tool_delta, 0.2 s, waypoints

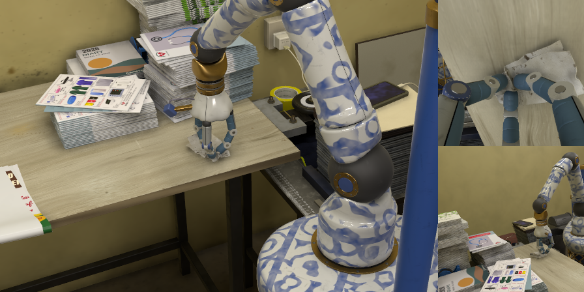R -45 873 1346, 0 100 0, 26 0 96, 9, tips 0 -13 146, 11 6 146, -11 6 146. Camera 1648, -2 54 84, 100 4 0

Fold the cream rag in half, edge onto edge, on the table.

R500500488500500500525t500486500i513508500m487508500
